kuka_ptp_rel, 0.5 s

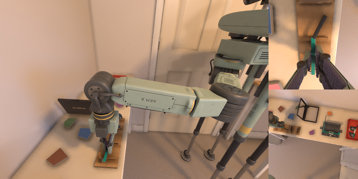R joints -54 96 85 65 87 97 88, 822 237 40, 0 0 -100, -99 16 0, 8. Torso joints 547. Base. Camera 773 536 440, -12 -87 -48, -99 12 3

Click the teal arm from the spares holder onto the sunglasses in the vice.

PTP_REL {A1 0.58, A2 1.60, A3 -0.83, A4 -1.38, A5 -0.93, A6 1.57, A7 0.55}
GRIP(0.0)
